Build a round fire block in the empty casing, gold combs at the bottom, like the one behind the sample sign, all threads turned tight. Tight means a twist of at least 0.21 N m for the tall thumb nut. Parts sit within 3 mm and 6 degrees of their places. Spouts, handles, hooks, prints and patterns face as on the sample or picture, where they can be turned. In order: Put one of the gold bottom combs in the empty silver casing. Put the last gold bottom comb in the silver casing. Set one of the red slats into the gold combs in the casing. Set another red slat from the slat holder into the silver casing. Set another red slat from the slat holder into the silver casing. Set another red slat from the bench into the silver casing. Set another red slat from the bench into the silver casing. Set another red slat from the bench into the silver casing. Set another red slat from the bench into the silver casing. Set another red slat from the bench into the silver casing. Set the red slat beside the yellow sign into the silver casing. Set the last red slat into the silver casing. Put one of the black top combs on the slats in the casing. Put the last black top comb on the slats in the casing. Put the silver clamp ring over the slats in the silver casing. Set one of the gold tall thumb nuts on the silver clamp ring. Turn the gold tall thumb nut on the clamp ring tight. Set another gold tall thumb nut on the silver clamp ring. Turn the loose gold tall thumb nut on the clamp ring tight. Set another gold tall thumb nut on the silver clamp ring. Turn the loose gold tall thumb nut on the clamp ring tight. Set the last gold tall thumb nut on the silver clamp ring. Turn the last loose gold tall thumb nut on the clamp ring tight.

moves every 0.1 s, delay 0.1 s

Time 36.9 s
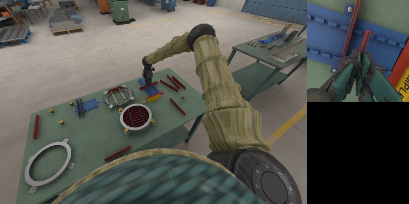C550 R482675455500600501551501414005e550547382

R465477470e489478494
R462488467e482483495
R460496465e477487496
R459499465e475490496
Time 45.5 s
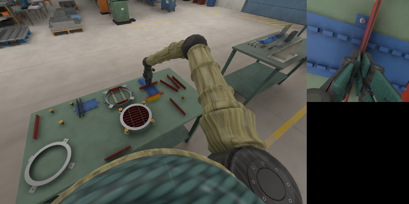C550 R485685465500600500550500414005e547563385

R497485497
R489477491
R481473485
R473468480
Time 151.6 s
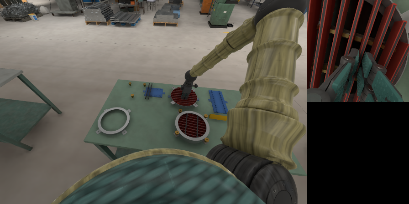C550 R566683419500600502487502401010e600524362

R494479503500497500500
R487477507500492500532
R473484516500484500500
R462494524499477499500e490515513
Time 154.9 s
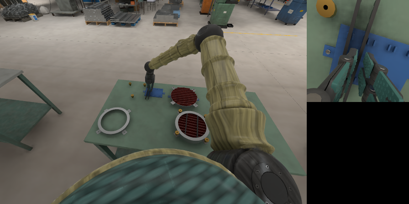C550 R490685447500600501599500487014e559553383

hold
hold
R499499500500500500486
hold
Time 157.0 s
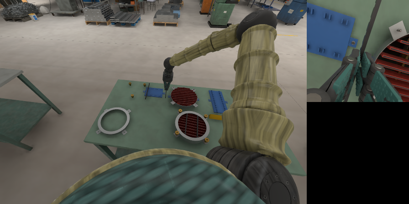C550 R532671435499600501599501487006e602538368

R547500485
R545502486
R539504488
R524509492
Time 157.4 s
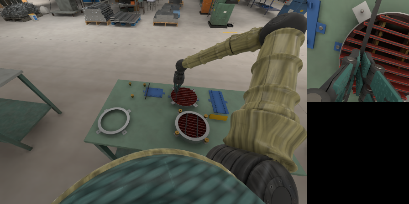C550 R550671431499600501599501487006e615539361

R510512497
R501508500
R499502500
hold
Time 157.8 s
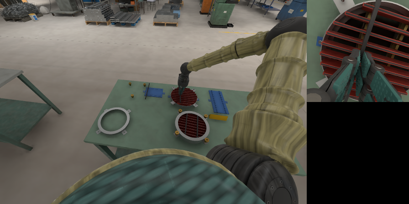C550 R557676429500600500599500487006e619541359

hold
hold
hold
R498499499
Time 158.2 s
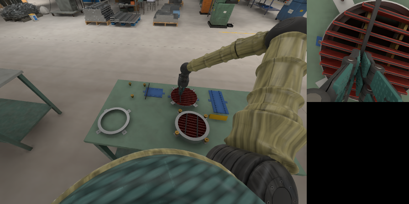C550 R557676429500600501599500487006e618541359

R497499499
hold
hold
hold
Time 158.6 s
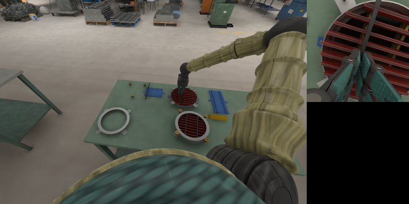C550 R557676429500600501599500487006e618541359

R500499500
R501501500500501500500
R501503500
R500504499
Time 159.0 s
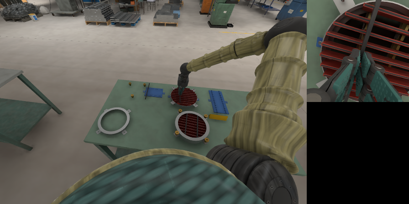C550 R557677429500600501599500486006e618541359

R500503499e503506500
R500503499e503506500
R500504500500500501500e500503501
R499504500e498502502
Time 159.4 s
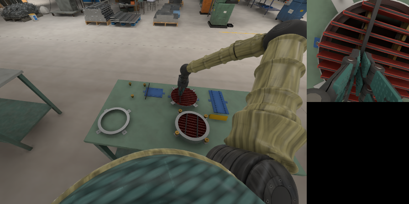C550 R557679429499600500599501486006e618543360

R499504499e498502502
R499503499e498502502
R499502500e499501501
Re500500500
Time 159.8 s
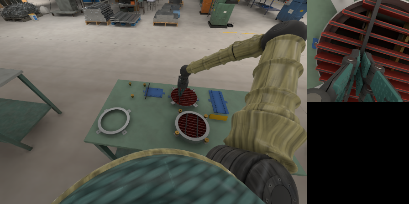C550 R557681429499600501599501486006e618544361

hold
hold
R500500499500500500510
R500500499500500500507
hold
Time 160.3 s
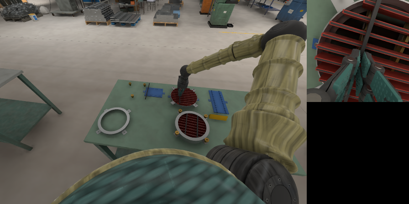C550 R557681429499600501599501486007e618544361

hold
R499495500
R499488500
R493485502
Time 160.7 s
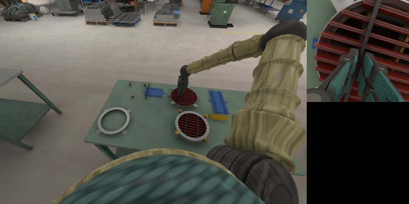C550 R557680429499600501599501486013e618543360

R482487507
R469491515500500499529e475497515
R459496521e465500521
R454499523e459504524
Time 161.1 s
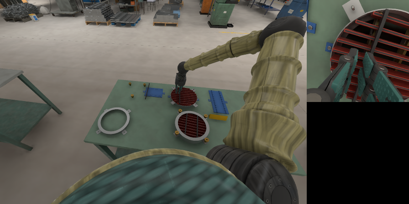C550 R548675434499600501599501486023e608541366

R452499524
R452498524
R452498523
R453499523
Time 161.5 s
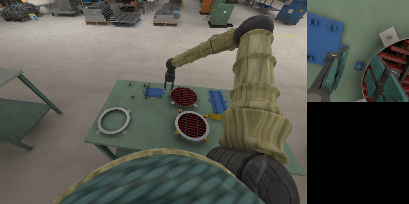C550 R529675443500600500599500486042e593543373

R452499524
R453499523e459513514
R452499523e459516513
R454499523
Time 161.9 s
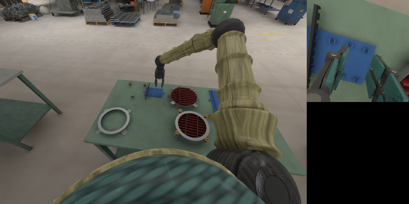C550 R508674453500600500599500486042e574547380

R456499522
R463499518
R474499513
R486499508
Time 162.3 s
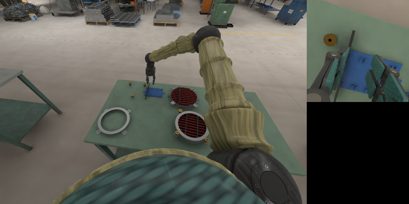C550 R489675462500600500599500486042e556554383

hold
R499499500500500500500
hold
hold
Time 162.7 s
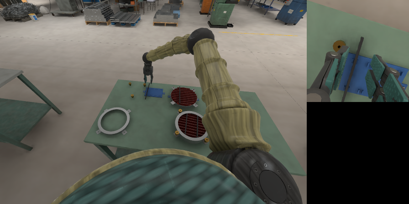C550 R485674464500600500599500487042e552556384

R499503491500500500480
R497508482
R496512474501499499500
R494515468e504494499
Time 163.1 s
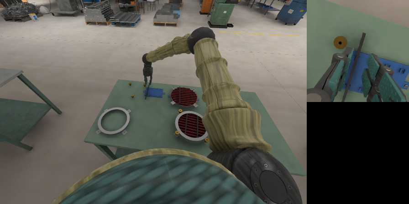C550 R485676460500600500599500486022e553555384

R494517470e505498499
R496517477e500500500
R498516487
R499513496
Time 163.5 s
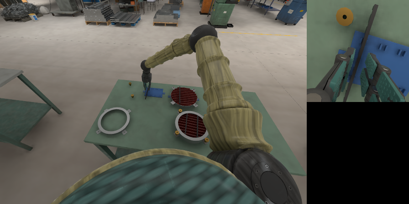C550 R482684448500600501599500487022e553554384

R500507499
hold
hold
R500500499500500500478
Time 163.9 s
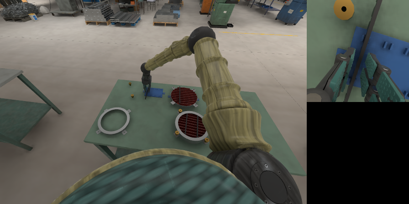C550 R483687447500600501599500487022e553555384

hold
hold
R500499500
hold
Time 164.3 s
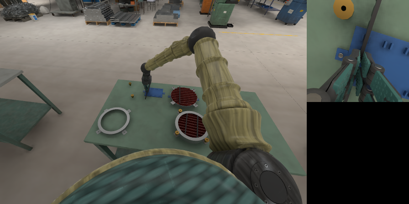C550 R483687447500600501599500487006e553555384

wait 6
R500499499
hold
hold
hold
R501492499
R503485499
R513478497
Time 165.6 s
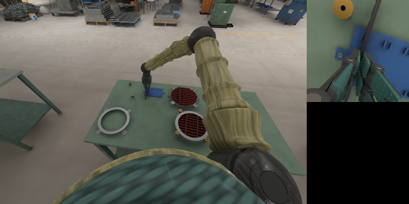C550 R483686447500600501599500487006e553554383

R524475494
R533471491
R539472489
R544480488499500500500e545485488
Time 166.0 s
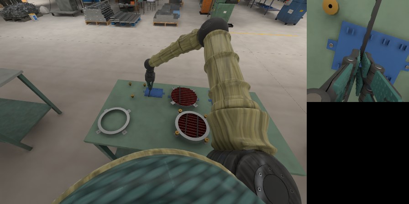C550 R492676445500600501599500487006e563545381

R548490488e546491487
R551497488
R550499488
R550499487
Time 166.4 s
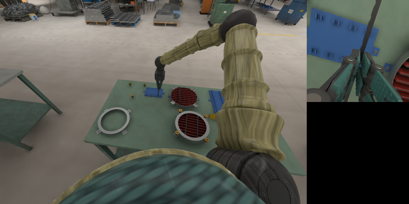C550 R516671440500600501599500487006e587538373

R550499486
R550499487e543500481
R550499488500500500500e544502479
R551499487e542502478
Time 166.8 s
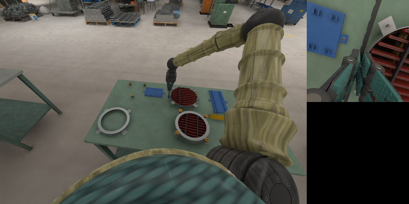C550 R536671435500600501599500487006e601537368

R550499487e540503477
R548499487e539505476
R548499487e539507474
R547501488
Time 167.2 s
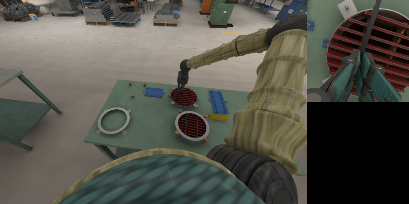C550 R558671430499600501599501487006e620539357

R542504489
R526510493
R511513497
R501508500
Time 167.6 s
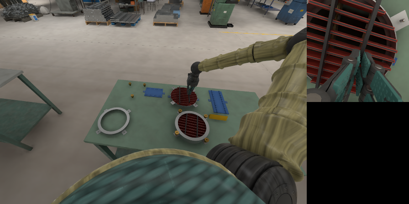C550 R576674426499600501599501487006e632543349

hold
hold
hold
hold
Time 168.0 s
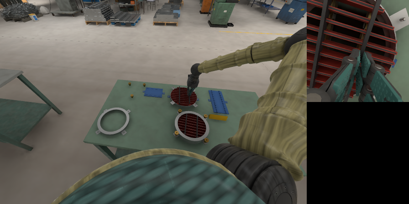C550 R575676425500600501599500487006e631543348

R499500499
R499501499
hold
hold
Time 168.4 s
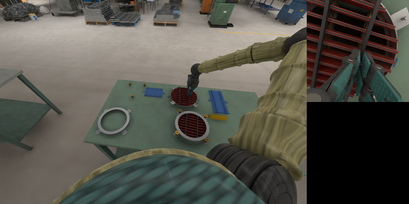C550 R576676425500600501599500487006e632543349

hold
R500500500
hold
R498499499
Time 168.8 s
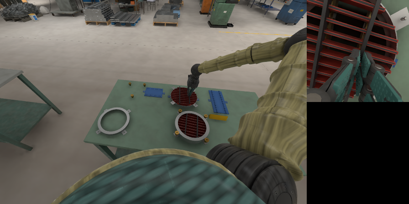C550 R576676426500600501599500487006e632544349

R499501499
R499503499
R500503500
R500503500501500500500
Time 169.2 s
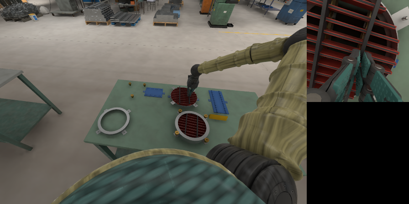C550 R576677426500600501599500487006e632544350

R500504500
R500504499
R499503499e501505501
R499503500
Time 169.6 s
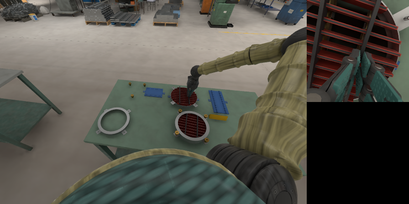C550 R576680426500600501599500487006e631545350

R499503499
R500503499
hold
hold
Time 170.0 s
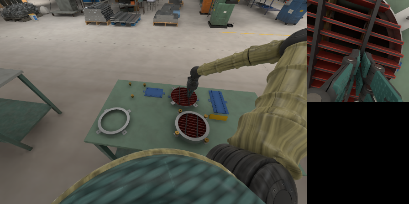C550 R576681426500600501599500487006e631546351

hold
R500501499500500500510
R500501499500500500507
hold
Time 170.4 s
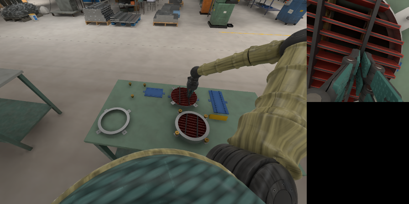C550 R577681426499600501599501487013e631546351

R499499500
R499495500
R499489500
R494486497
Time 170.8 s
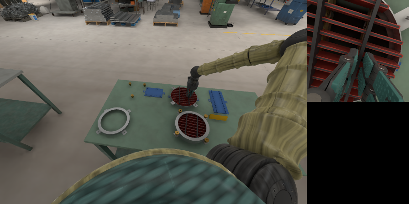C550 R576680426500600501599501487013e632546351

R484486492
R472489487500499500532
R461495482e485489509
R454498479500499500500e479489513
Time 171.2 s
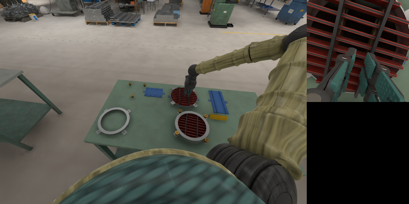C550 R565675420499600501599501488042e628541352

R454499478500499499500e475488515
R454499478500499500500e474488515
R453499478500499501500e473489515
R454499478500498500500e470490516
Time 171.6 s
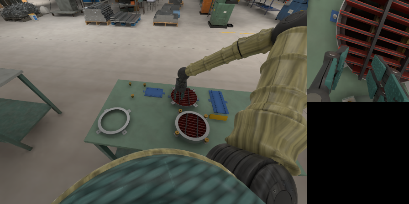C550 R545675411500600501599500489045e616535358

R454500478e468490516
R453499478500499501500e467491515
R454499478499499501500e465492515
R454499478e463493515
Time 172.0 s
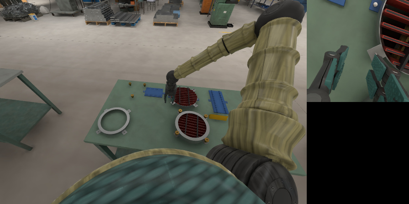C550 R528675402500600501600500491045e605531364

R454499478500498500500e462494514
R454499479e461496513
R453499478e460495512
R454500478500499501500e459496511
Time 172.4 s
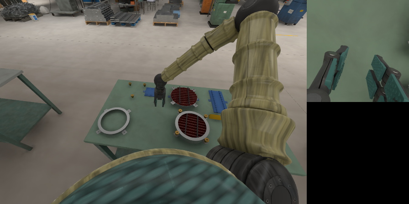C550 R508675392500600501600500493045e587528370

R454499479500498501500e459497509
R454500478e458498508
R454500478499499500500e457499507
R454499478e458501506
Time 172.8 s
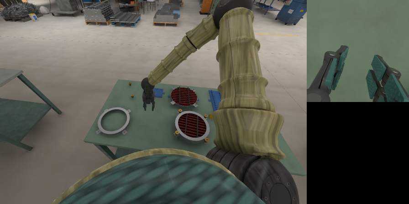C550 R487675382500600501600500495045e568526374

R454499478500499501500e458500504
R454499479500498501500e457500502
R454500479e457502501
R455500479500499500500e459503500
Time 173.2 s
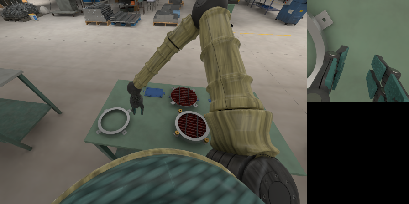C550 R465675371500600501600500497045e543527376

R458499480e461503498
R467502484500499501500e469504498
R479505490500499501500e479506500
R490505495e489505501
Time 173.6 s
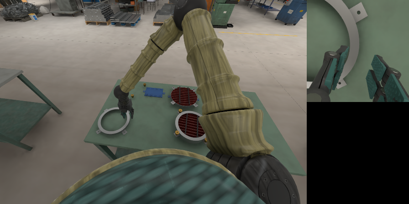C550 R451676365500600501600500499045e531527375

R496503498
hold
hold
hold
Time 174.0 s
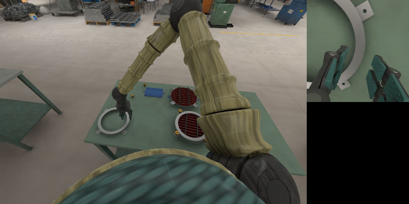C550 R449677364500600501600500499045e528529375

hold
hold
R502499501
hold
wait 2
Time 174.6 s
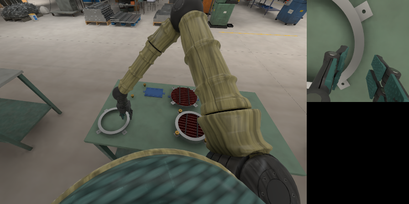C550 R450677364500600501600500499045e529529375

R499510499500500500494
R498520498
R499524498499499499500
R499522500e493517505
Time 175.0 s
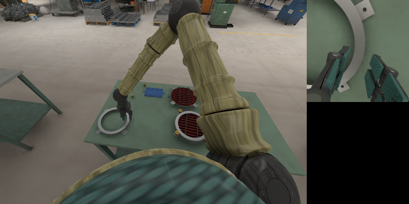C550 R449681364500600501600500499039e526532376

R500518500500500500500
R500512499
R500506499
hold
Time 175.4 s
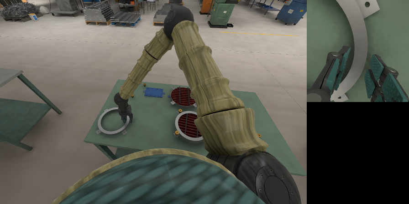C550 R449689363500600500600500499039e522538377

hold
R500499500500500500461
hold
hold
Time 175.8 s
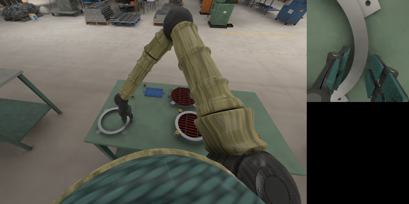C550 R449690363500600500600500499038e523538377

hold
hold
hold
R499493500
R499485500
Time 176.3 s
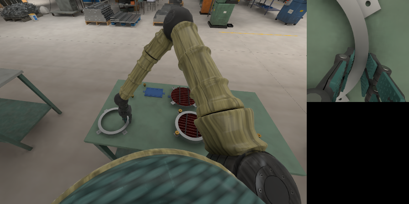C550 R449690363501600500600499499023e523538377

R499473500e515483497
R500462500e520478495
R503454501500502502500e526472493
R509454502500504502500e531471492
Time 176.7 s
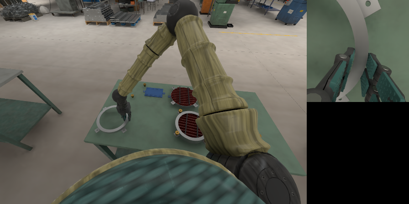C550 R450677364502600500600498499023e529527374

R522467506500509502500e536477494
R535484511500515502500e538485496
R541495513500517502500e538491497
R541498513500517501500e536492496
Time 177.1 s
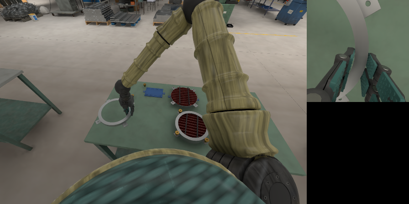C550 R461666367501600500598499482023e544520372

R540499511500517501500e535494496
R540498512500517501500e536494495
R541498512501516501500e536495494
R541498513501516501500e536495493
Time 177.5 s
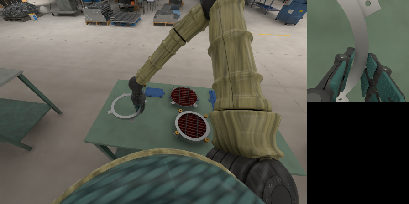C550 R477666372501600499591499459023e556518371

R541499512501517501500e536496492
R540498512501517501500e536497491
R541498512501517501500e536497490
R540498512501517501500e535497489
